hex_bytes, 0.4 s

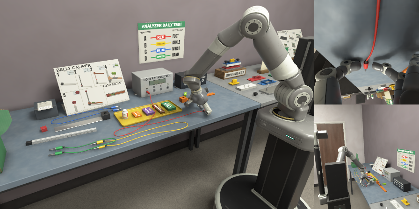R 290 593 1142, 38 87 31, -41 -14 90, 26, tips 0 -26 158, 30 123 159, 0 24 160, -30 125 157. Base. Camera 604, 0 43 90, 100 1 0

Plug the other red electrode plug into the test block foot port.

800800800800800800E4980083F7FF8008008008007C2804800800800800800800
